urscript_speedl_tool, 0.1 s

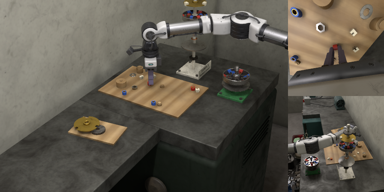R -1 966 1691, 0 100 0, -2 0 100, 14. Base. Camera 1856, -2 52 85, 100 3 0

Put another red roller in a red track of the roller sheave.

speedl(in_tool([0.000, 0.000, 0.000, 0.00, 0.00, 0.00]), a=5)
rq_move(231)
set_base([0.000, 0.000, 0.00])
